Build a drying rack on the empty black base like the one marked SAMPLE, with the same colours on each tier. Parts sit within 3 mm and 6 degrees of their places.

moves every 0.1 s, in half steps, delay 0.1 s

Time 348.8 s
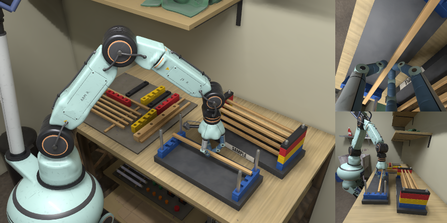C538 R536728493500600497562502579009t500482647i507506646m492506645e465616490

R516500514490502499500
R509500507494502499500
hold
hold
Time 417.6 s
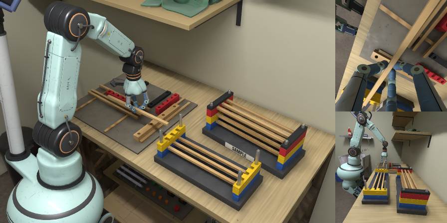C538 R466718546499600497561503579011t500484647i510508645m491508645e426598497

R577480422498490498500
R581482423498490500500
R583484425496492501500
R584488429496494499500
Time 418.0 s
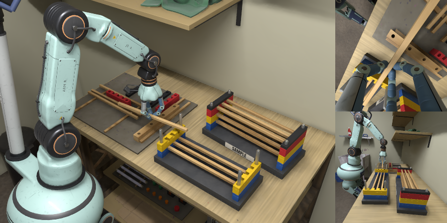C538 R483714529499600496556504583011t500484647i510508645m491508645e428597493

R588490430496496499500
R590494432
R595498436496502499500
R597500439496504499500
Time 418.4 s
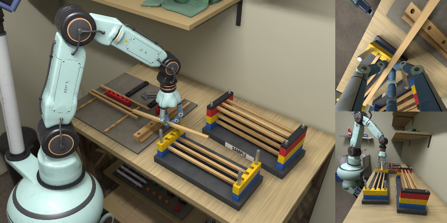C538 R502712514499600494555505583011t500484647i510508645m491508645e436600493

R598504443496506499500
R602508445498508498500
R600510449498508496500
R599514451496510497500
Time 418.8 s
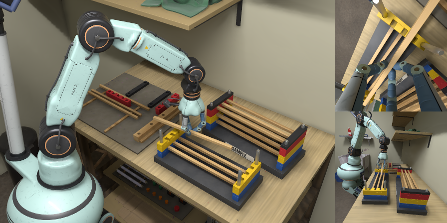C538 R526714501499600492560507580011t500484647i510508645m491508645e450606492

R591520456496510499500
R571524469498508498500
R546524480
R519516492500502498500
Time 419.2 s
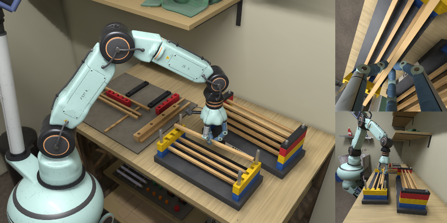C538 R539718495499600491564507577011t500484647i510508645m491508645e463614490

R506506499500502498500
hold
hold
R498508500500500498500
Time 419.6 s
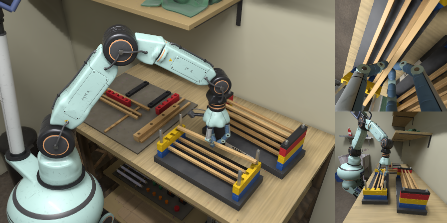C538 R539719495500600491564507576011t500484647i510508645m491508645e464615491

R498516500
R496516497
R493512493
R488508498500500502500
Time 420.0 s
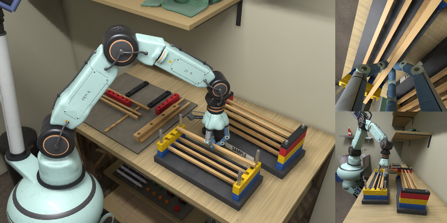C538 R538722494500600491564507576011t500484647i509508645m491508645e464615490

R489506505502500504500
R495506507507500507500
R502506502507500509500
R506504501507500507500
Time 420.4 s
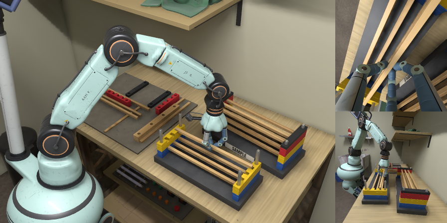C538 R537723495496600495564507576011t500484647i509508645m491508645e465616490

R504504503
R502508502500500500500
R500512498496500497500
R500510498
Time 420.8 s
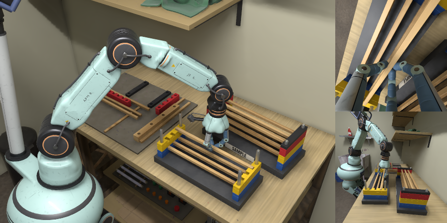C538 R538725495496600495564507577011t500484647i509508645m491508645e467617490

hold
hold
hold
Rt500506497i498496499m502496499
Rt500501498i502499500m497499500
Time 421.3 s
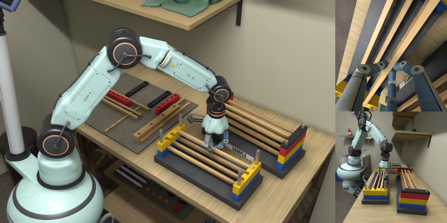C538 R538726495496600494564507577011t500484647i509508645m491508645e466617490

Rt500497499i507501501m493501501
Rt500496500i508502502m492502502
Rt500496500i509502502m492502502
Rm494502501
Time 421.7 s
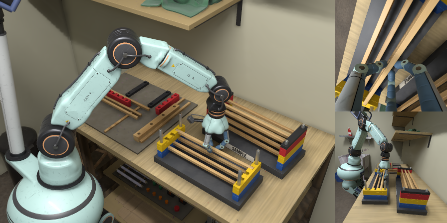C538 R538726495496600494564507577024t500480647i517510647m483510647e466617490

R500488500t500499500i502501500m498501500
R500464500
R500450500i499500500
R500448500
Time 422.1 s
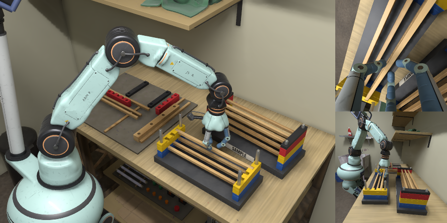C538 R538718495496600494564507577026t500479647i518510647m482511647e464615490

R500464500
R500484500
hold
hold
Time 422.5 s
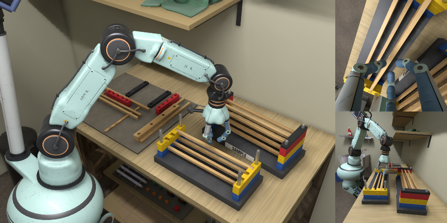C538 R538714495496600494564507576026t500479647i518510647m482511647e462614490

R481490508500498500500t500499500i501501500m499500500
R458478519
R432476535502496500500
R413482545502494500500
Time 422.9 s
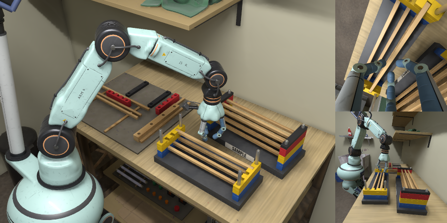C538 R527711500496600495562506578028t500478647i519511647m481511647e455609491

R404488550502494500500
R402492555
R404496556502498502500
R407500558502498502500
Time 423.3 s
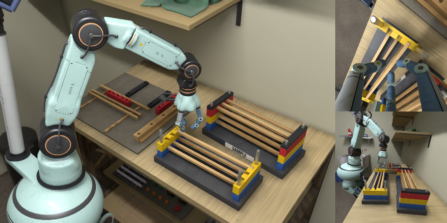C538 R506709512497600496560505580028t500478647i519511647m481511647e439601492

R409504562
R412508566500500500500
R414514569502504500500
R416516571502506500500
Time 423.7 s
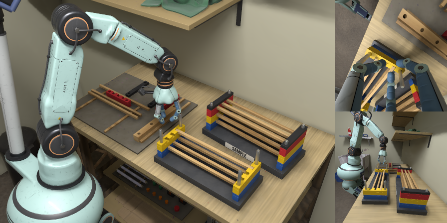C538 R489711525498600496561504579028t500478647i519511647m481511647e429597492

R422520572502506500500
R425524578502506500500
R427526580502508502500
R432526581502508502500
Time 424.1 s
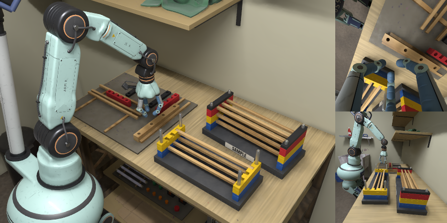C538 R472716542499600497565503576028t500478647i519511647m481511647e427598495

R434528581502508500500
R432528583502506500500
R432526585504504499500
R432526585
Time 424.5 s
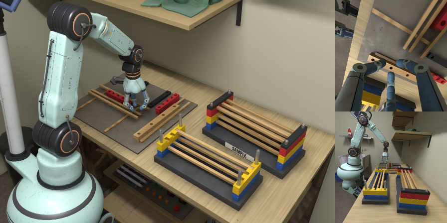C538 R458721559500600498568502573028t500478647i519511647m481511647e427600504

R430524585
R430524585
R430522585504498499500
R430522585504496499500
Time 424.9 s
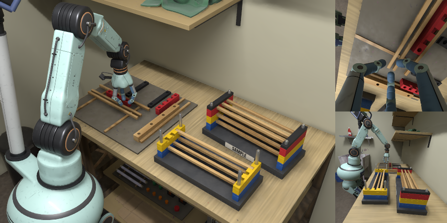C538 R441727580500600499567500574028t500478647i519511647m481511647e426605516

R430522583502496500500
R433522575502494500500
R451522557
R467520538502496502500
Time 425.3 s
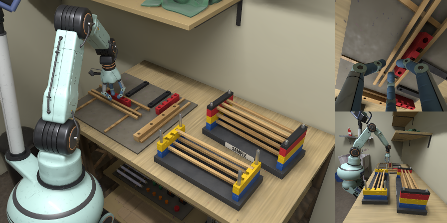C538 R429731593501600499565500576028t500478647i519511647m481511647e422612527

R484512518
hold
R502500500502500500500
R502500500
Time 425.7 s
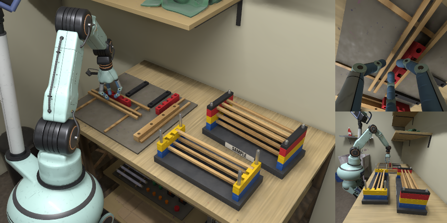C538 R427732595501600500564500577028t500478647i519511647m481511647e421613529

R500504500
R498522496
R497540494
R498542496
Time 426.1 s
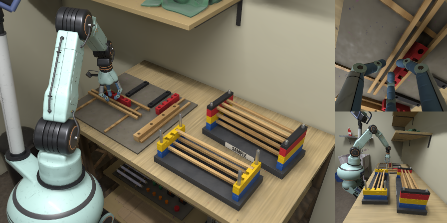C538 R426738595501600500564500577028t500478647i519511647m481511647e422615531

R498536498
R498520498
R498506496
R495500495
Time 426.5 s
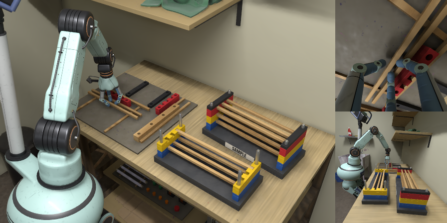C538 R426742594501600500564499577028t500478647i519511647m481511647e422617533

R495500493
R500506498
R504510503
R504512503
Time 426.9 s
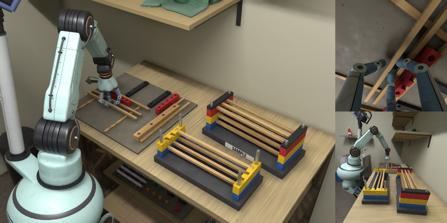C538 R426743594501600500564499577028t500478647i519511647m481511647e422617534

R500508502
R500504500
hold
R500500500t500505500i496497500m505498500
hold
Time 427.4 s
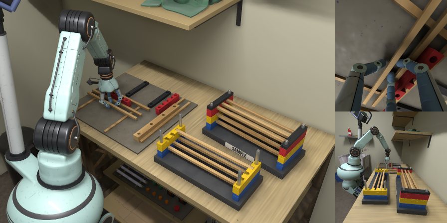C538 R426744594501600500564499577026t500479647i518511647m481510647e422618534

Rt500505500i495497500m505497500
Rt500505500i495497500m505497500
Rt500501500i495497500m505497500
Ri495497499m501499499
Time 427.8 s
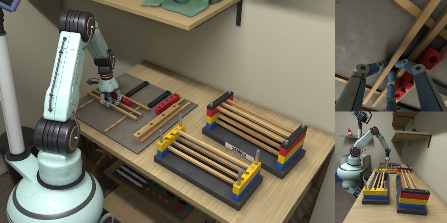C538 R426744594501600500564499577017t500483647i514509647m486509647e422618534

Rt500500499i494496499
Ri494496499
Rm499500500
Ri494496499
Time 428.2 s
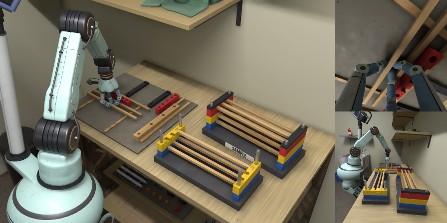C538 R426744594501600500564499577014t500482647i510507648m487508646e422618534

Rt500504498i497497497m502499499
Rt500507497i493494495m506496497
R500498500t500508497m507496497
R500486500i495494496m505497497
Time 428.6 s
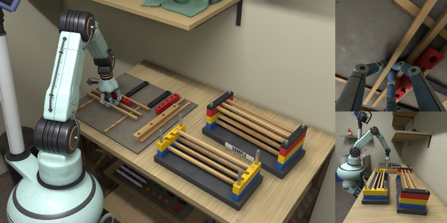C538 R426744594501600500564499577011t500482647i507506646m489507645e422618534

R500472500i496494497m502498499
R500462500t500506497i497493497m500497499
R500458500
R500462500
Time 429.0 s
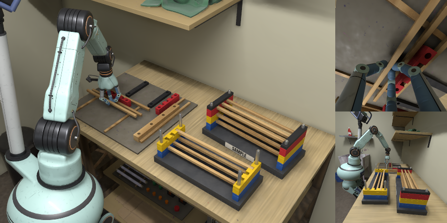C538 R426736594501600501564499577009t500482647i506506646m491506645e421614530

R500472500
R500484500
Rt500507497i498492497
hold
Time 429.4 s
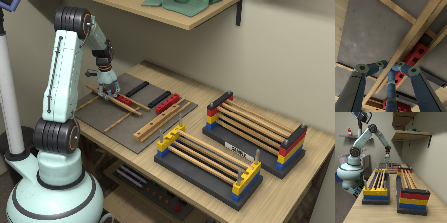C538 R426733594501600500564499577009t500482647i506506646m491506645e421612528

hold
R514486486i495495497m503498499
R532474470
R552468447498500500500
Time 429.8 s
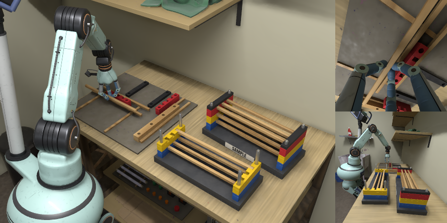C538 R428731592501600500564499577009t500482647i506506646m491506645e422610525

R564472431
R571476424
R575478422498500498500
R575480420496500499500
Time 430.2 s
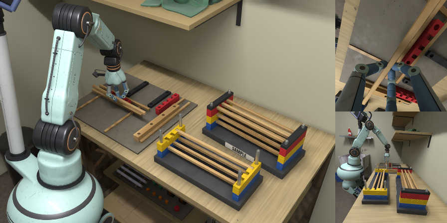C538 R442725578500600500564500577009t500482647i506506646m491506645e425604513

R575480420
R573480422496500499500
R575478420
R572480418
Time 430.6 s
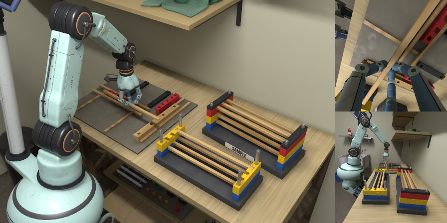C538 R458721560501600498564501577009t500482647i506506646m491506645e427600502

R571480421496500501500
R573480420
R575480422496498499500
R577480420
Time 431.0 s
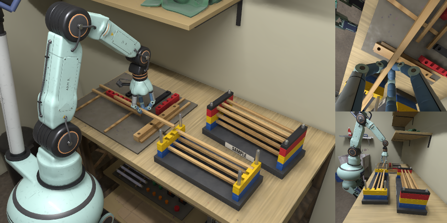C538 R474716542500600497564503577009t500482647i506506646m491506645e427598496

R575484422496498499500
R577488424
R579490425496500499500
R582494427496500499500
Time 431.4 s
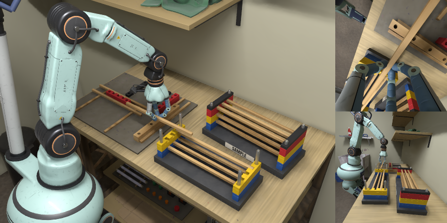C538 R490713525500600495563504577009t500482647i506506646m491506645e431598493

R583498427
R586502429496498499500
R588504430
R588508432496500499500
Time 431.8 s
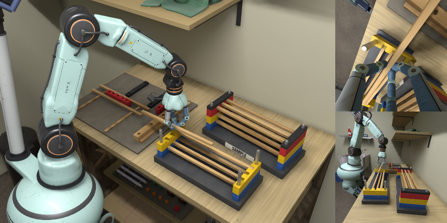C538 R508712509500600493562505578009t500482647i506506646m491506645e440601492

R588510432
R585516437496500499500
R579520442
R563522456
